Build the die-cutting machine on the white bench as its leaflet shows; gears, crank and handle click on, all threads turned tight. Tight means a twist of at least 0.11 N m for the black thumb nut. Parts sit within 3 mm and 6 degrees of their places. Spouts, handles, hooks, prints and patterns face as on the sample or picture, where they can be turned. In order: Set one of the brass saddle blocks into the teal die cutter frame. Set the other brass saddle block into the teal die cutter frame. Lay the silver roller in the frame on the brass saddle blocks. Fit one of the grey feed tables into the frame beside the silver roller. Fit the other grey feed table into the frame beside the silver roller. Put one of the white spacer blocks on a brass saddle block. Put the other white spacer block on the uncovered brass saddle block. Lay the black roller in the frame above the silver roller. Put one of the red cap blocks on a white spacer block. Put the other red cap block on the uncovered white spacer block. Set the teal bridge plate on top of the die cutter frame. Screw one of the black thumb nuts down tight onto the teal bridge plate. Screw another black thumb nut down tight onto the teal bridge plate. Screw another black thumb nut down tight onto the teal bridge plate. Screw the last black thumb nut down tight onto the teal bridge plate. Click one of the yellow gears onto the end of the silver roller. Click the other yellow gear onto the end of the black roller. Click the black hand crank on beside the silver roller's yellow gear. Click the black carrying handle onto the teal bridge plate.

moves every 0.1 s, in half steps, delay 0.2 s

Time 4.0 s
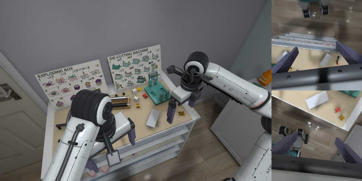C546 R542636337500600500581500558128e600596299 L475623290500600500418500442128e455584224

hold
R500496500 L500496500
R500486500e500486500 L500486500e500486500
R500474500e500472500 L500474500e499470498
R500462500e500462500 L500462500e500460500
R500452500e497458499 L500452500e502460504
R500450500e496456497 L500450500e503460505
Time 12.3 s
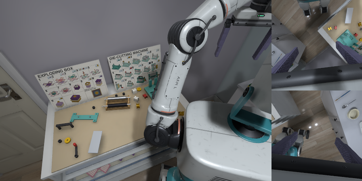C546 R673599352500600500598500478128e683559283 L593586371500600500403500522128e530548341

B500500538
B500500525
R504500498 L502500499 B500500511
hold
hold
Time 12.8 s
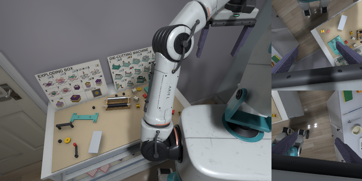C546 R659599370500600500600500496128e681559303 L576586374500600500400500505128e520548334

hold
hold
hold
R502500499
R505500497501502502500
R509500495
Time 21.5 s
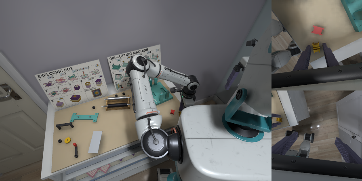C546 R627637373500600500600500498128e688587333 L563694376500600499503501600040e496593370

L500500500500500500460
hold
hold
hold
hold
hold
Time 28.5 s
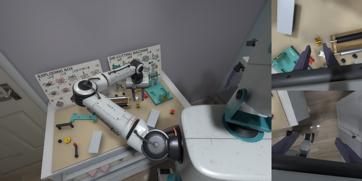C546 R627637373500600500600500498128e688587333 L494679394500600500400500500041e446596339

hold
hold
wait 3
L501498502
hold
hold
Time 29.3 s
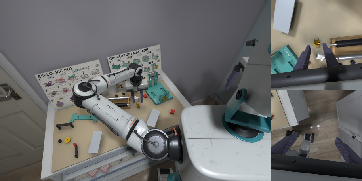C546 R627637373500600500600500498128e688587333 L493682394500600500400500493041e445598338

hold
L500520500
L498540501
L498548501499498503500
L500546500
L500536500500500500500e497522504
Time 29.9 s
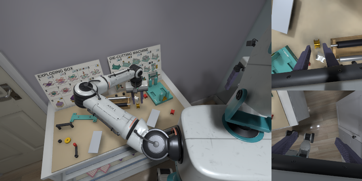C546 R627637373500600500600500498128e688587333 L493686395500600500400500493041e445600339

L500524500e496522500
L500512500
L500504500
hold
L500500500500500500460
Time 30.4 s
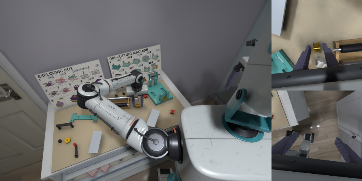C546 R627637373500600500600500498128e688587333 L493695395499600500400499492041e446604341

hold
L500500500
hold
hold
hold
hold
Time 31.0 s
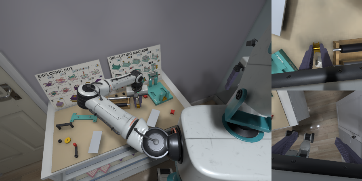C546 R627637373500600500600500498128e688587333 L493695395499600500400499492021e446604341

hold
L501480502500504500500
L504460507500510500500
L512450518500520500500
L522452531500530500500
L526458540500536500500
L528462544500536500500
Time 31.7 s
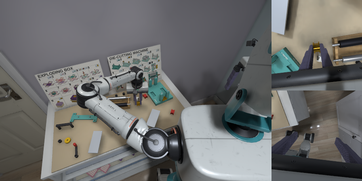C546 R627637373500600500600500498128e688587333 L494688396500600500400500500021e446602341

L531464545500536500500
L529464546500536500500
L530466547502536499500e539484534
L530468547502536499500e543480533
L530468547503536501500e542488532
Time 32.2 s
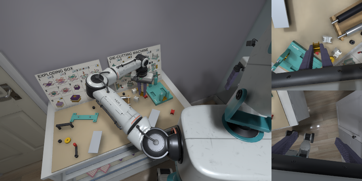C546 R627637373500600500600500498128e688587333 L502677408500600499406500534021e455598351

L533468548501534502500e544496531
L531472549500534500500e549496532
L531472549500536500500
L531472549503536501500
L534474550503536501500
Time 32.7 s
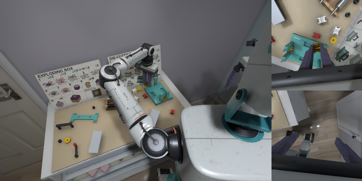C546 R627637373500600500600500498128e688587333 L511669421500600500422500563021e468596360

L535478552500536500500
L532484551500536500500
L527502542503530501500
L520520532503524501500
R500500500 L511538519501514502500
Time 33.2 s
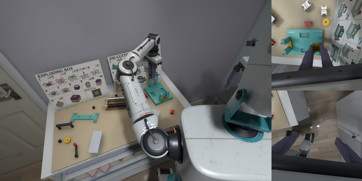C546 R627637373500600500600500498128e688587333 L520663435500600499449501586021e486597368

L502544508
L499528503502500499500
L497508499
hold
hold
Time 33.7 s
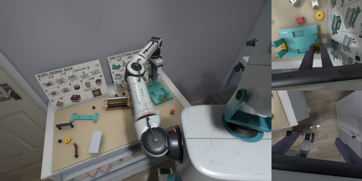C546 R627637374500600500600500498128e688587333 L523671439499600500459500591021e492602371

L500510500
L497522499e499504503
L497536499e499508503
L499546498
L499560498
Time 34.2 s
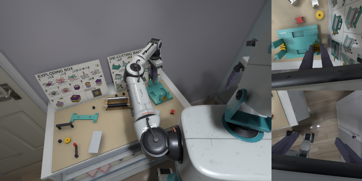C546 R627637373500600500600500498128e688587333 L522673439500600500459500591021e491603371

L497564499498500501500
L497552499
L497534499
L497516499
hold
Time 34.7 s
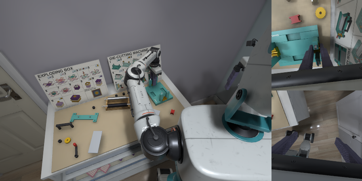C546 R627637374500600500600500498128e688587333 L523688439500600500459500591021e491610372

hold
L497500499500500500510
hold
hold
hold
hold
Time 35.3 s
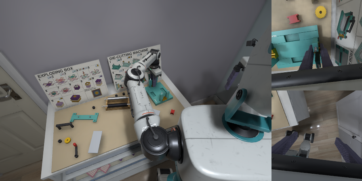C546 R627637373500600500600500498128e688587333 L522690439500600500459500591027e491611372

hold
L502472499
L502440499
L501414502e503456496
L495406498e502450495
L473422488499506503500
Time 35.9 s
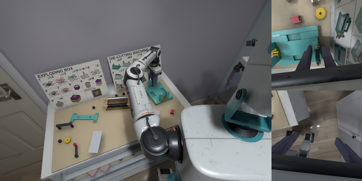C546 R627637374500600500600500498128e688587333 L522683439500600500459500591031e490608371

L445450475499510507509
L421476463499514510500
L405494456497516511500
L398508455497516511500e423488460
L398512455497514511500
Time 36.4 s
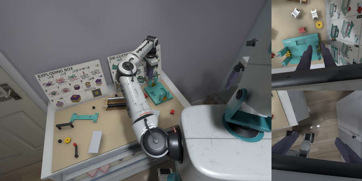C546 R627637373500600500600500498128e688587333 L512666434495600500465498594035e481598367

L399516452497514511500
L400520454497516511500
L400524454495516512500
L403526455495516512500e447508453
L405532456495516512500e452510453
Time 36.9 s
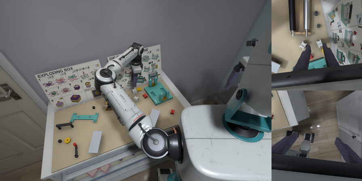C546 R627637373500600500600500498128e688587333 L484670422485599500480497598040e460597355

L410538460496514509500e458512457
L431542469496512509500e469518469
L457538480497508506500e483514482
L482522492497504504500e494508494
L495506498
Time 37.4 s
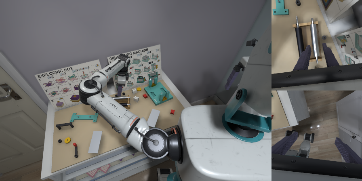C546 R627637373500600500600500498128e688587333 L459679411476597499494499600040e448601343

L500500500
hold
L500502500
L495514498
L488530500502498499500
L490540499
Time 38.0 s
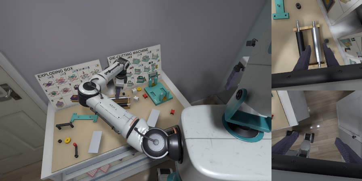C546 R627637373500600500600500498128e688587333 L457682410474597498496500600040e447602342

L497540499
L500530500
L500520500
L500510500
hold
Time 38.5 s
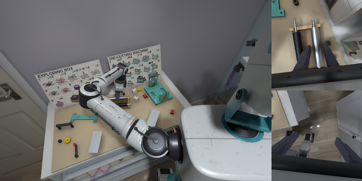C546 R627637373500600500600500498128e688587333 L455691410475597499495500600040e447606343

L501500502
L503500501500500500460
hold
L500500500
hold
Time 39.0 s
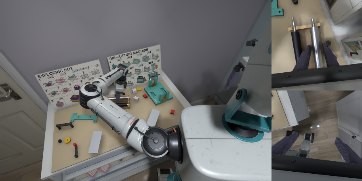C546 R627637373500600500600500498128e688587333 L455692410475597499495500600040e447606343

hold
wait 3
L500472500
L503446501500504500500
L525432504500516500500e502470495
L548434508499526498500
